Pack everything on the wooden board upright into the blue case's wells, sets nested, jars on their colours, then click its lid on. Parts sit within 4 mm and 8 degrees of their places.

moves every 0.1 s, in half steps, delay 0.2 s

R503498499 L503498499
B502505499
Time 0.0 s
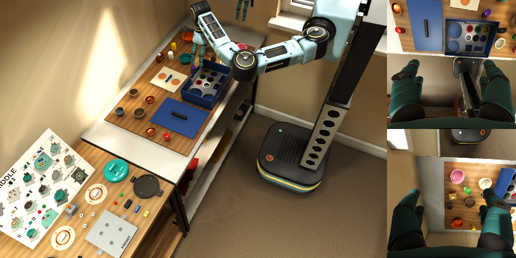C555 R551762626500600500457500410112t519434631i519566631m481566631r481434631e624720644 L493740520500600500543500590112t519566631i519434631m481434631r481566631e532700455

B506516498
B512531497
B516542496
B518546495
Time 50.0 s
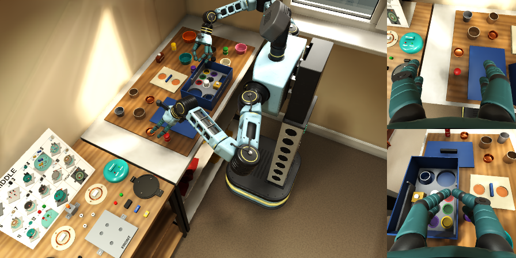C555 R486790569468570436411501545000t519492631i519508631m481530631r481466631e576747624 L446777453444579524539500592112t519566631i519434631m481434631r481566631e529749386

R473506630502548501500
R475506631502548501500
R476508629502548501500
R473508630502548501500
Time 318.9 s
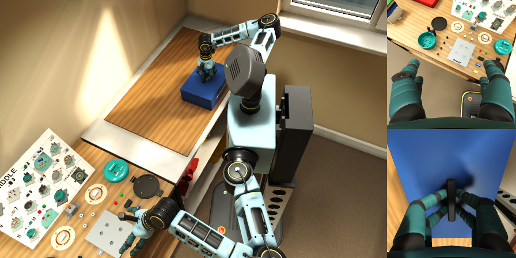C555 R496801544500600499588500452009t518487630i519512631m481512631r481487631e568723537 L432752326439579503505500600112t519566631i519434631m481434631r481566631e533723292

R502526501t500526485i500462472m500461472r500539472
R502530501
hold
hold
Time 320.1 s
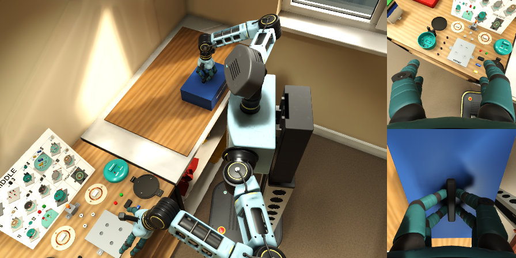C555 R496801544500600499588500452009t518487630i519512630m481512630r481487630e568724537 L432751326439579503505500600112t519566631i519434631m481434631r481566631e533723291

hold
hold
R506486500
R514478502
R529478507
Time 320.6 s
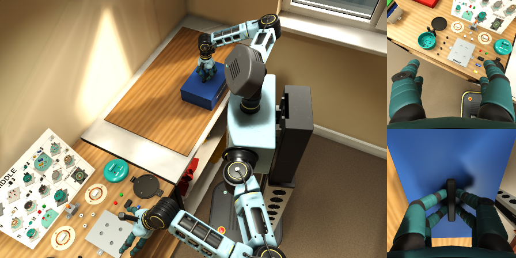C555 R496801544501600500587499451009t518487630i519512630m481512630r481487630e568724537 L432751326439579503505500600112t519566631i519434631m481434631r481566631e533723291

R541488511
R548494513
R550498514e538496474
R550498516e536498474
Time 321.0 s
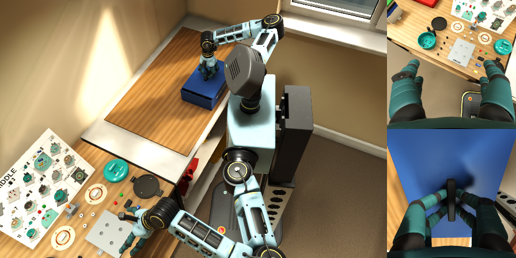C555 R500798546500600500587500452009t518487630i519512630m481512630r481487630e572722535 L432751326439579503505500600112t519566631i519434631m481434631r481566631e533723291

R548498515
R542498513
R535498509
R523498505
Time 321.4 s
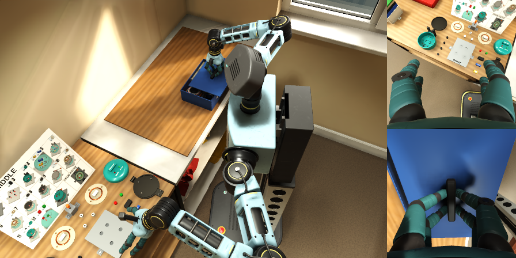C555 R508798548500600500587500452009t518487630i519512630m481512630r481487630e579721530 L432751326439579503505500600112t519566631i519434631m481434631r481566631e533723291

hold
hold
R500498500
hold
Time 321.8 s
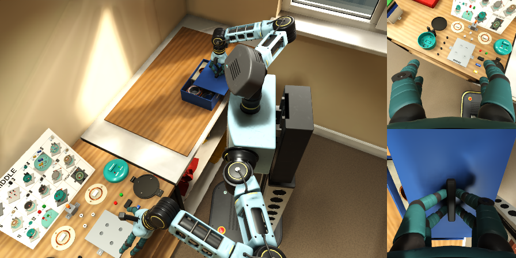C555 R513798550500600500587500451009t518487630i519512630m481512630r481487630e582720527 L432751326439579503505500600112t519566631i519434631m481434631r481566631e533723291

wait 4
R500500500
hold
hold
hold
R474498490
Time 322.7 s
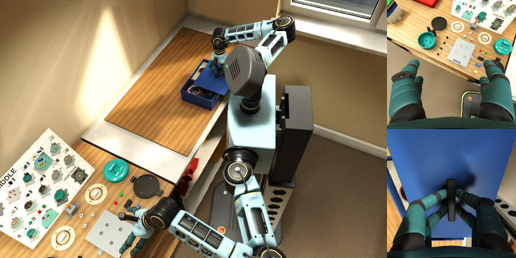C555 R513798550501600500587499452009t518487630i519512630m481512630r481487630e582720527 L432751326439579503505500600112t519566631i519434631m481434631r481566631e533723291

R447498483500498500500
R433500479501498498500
R437502480
R449502484
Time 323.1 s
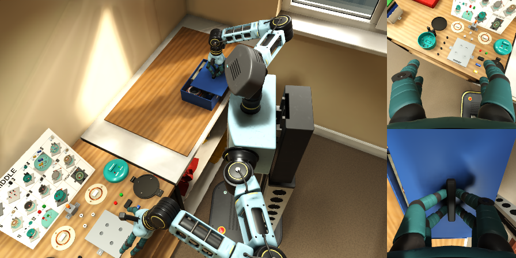C555 R508798548501600500588499452009t518487630i519512630m481512630r481487630e579721530 L432751326439579503505500600112t519566631i519434631m481434631r481566631e533723291

R458500487e468516521
R470500488
R478500491500498500500
R485500493
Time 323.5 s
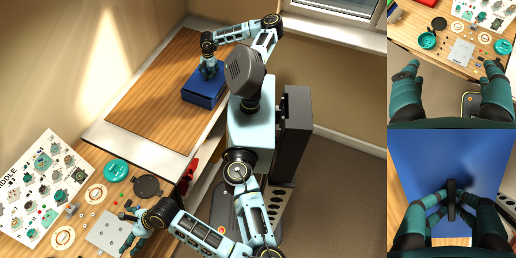C555 R499799546502600500588498452009t518487630i519512630m481512630r481487630e571723535 L432751326439579503505500600112t519566631i519434631m481434631r481566631e533723292

R491500495
R497504497
R501508498
R503510499
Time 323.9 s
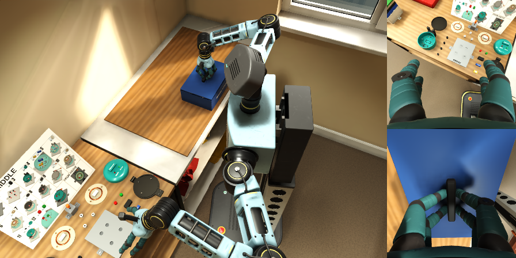C555 R495799545502600500588498453009t518487630i519512630m481512630r481487630e568724537 L432751326439579503505500600112t519566631i519434631m481434631r481566631e533723292

R503508499
R502506501
hold
hold
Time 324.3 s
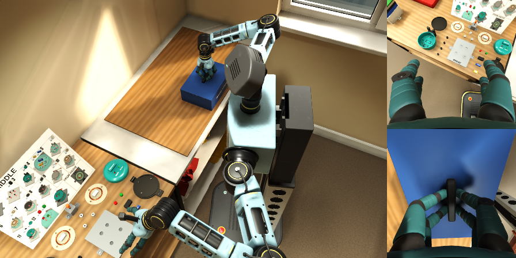C555 R495801545501600500588499453009t518487630i519512631m481513631r481487630e568724537 L432751326439579503505500600112t519566631i519434631m481434631r481566631e533723292

R502508501
R502512501
R502516501
R502520501
R502526501
R500528500
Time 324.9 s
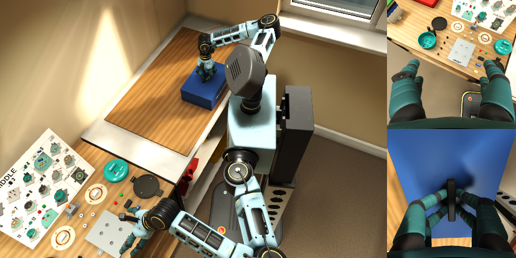C555 R496801545500600500588500453009t518487630i519512631m481513631r481488630e568724537 L432752325439579504505500600112t519566631i519434631m481434631r481566631e533723292

R498528499
hold
R498520499
R499510497
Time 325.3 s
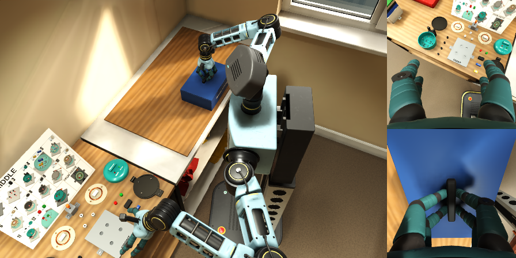C555 R496801545501600500588499453009t518487630i519512630m481512630r481487630e567724538 L433752325439579504505499600112t519566631i519434631m481434631r481566631e533723292

R499502497
R499496497
R499492497
R499490497
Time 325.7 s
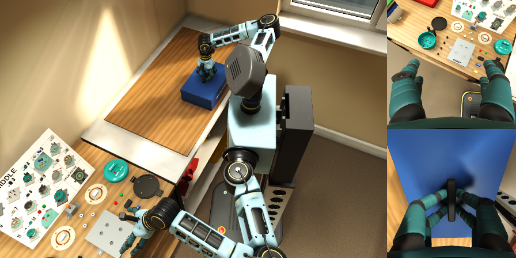C555 R496801545501600500588499453009t518487630i519512631m481512631r481487630e567724537 L432751326439579503505500600112t519566631i519434631m481434631r481566631e533723292

hold
hold
R499490497
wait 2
R499492497t500514494i500478489m500478489r500522489
Rt501500500i500499500m500499500r500499500
Rt500498500i500502500m500502500r500498500
Rt500496500i500504500m500504500r500496500
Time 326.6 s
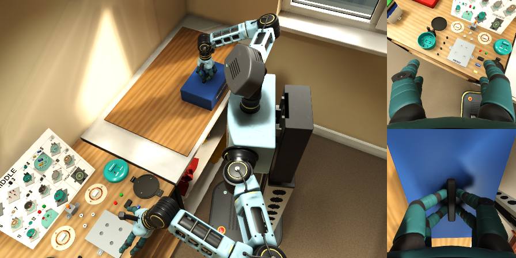C555 R496801545502600500588498453009t518487630i519513631m481513631r481487630e567724537 L432751326439579503505500600112t519566631i519434631m481434631r481566631e533723291

Rt500493500i500507499m500507499r500493500
Ri500507499m500507499
Rt500496501i500504500m500505500
Rm500502500
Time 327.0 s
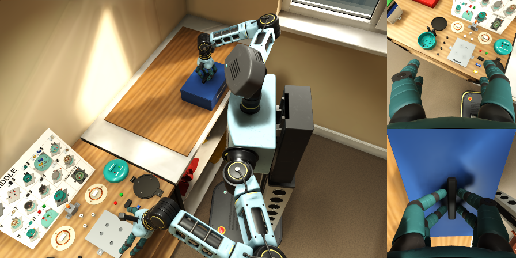C555 R496800545502600500588499453019t519482630i519518631m481518631r481483631e567723537 L432751326439579503505500600112t519566631i519434631m481434631r481566631e533723292

R502482501
R503450499
R501414498e518500491
R501388498e515506492
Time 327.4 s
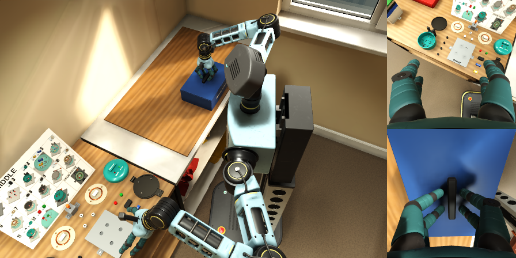C555 R496800545502600500588498453027t519478631i519522631m481522631r481478631e568723537 L432751326439579503505500600112t519566631i519434631m481434631r481566631e533723292

R503380499
R502384501
R502404501
R500430500
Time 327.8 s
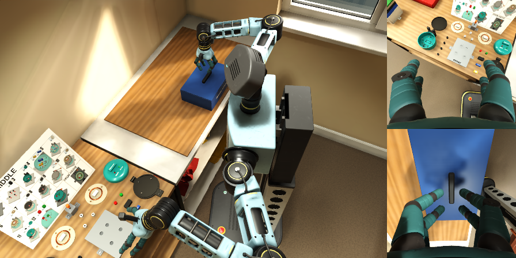C555 R496783545501600501588499453027t519478631i519522631m481522631r481478631e571724536 L432751326439579503505500600112t519566631i519434631m481434631r481566631e533723292

R500456500
hold
hold
hold
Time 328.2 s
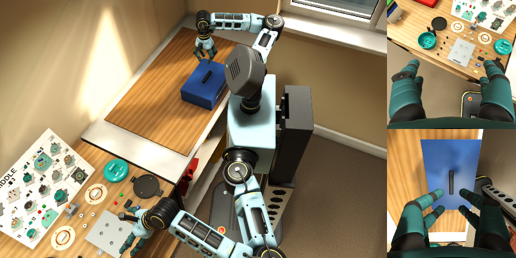C555 R496769545502600500588499453027t519478631i519522631m481522631r481478631e570724536 L432751326439579503505500600112t519566631i519434631m481434631r481566631e533723292

hold
hold
hold
hold
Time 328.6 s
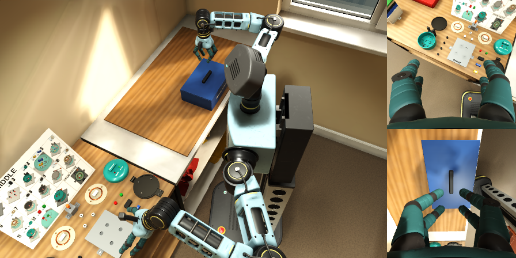C555 R496768545502600500588498453027t519478631i519522631m481522631r481478631e570723536 L432751326439579503505500600112t519566631i519434631m481434631r481566631e533723292

hold
hold
hold
hold
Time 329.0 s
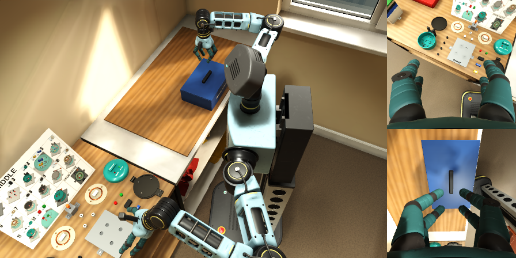C555 R496768545502600500588498453027t519478631i519522631m481522631r481478631e570723536 L432751326439579503505500600112t519566631i519434631m481434631r481566631e533723292

done
